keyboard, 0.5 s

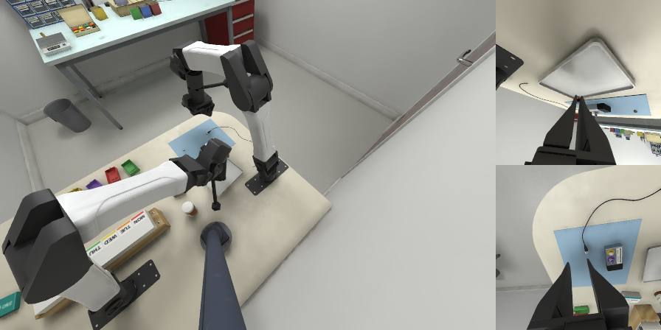R -174 521 554, -14 99 -5, 69 6 -72, 30. L -106 584 285, 8 79 61, -99 1 12, 7. Camera 627, 0 87 49, 100 0 0

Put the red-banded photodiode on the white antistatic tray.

R> d18 r14 w2 k2 q1 l2 L> a5 f1 w3 i2 q1 j2 x7
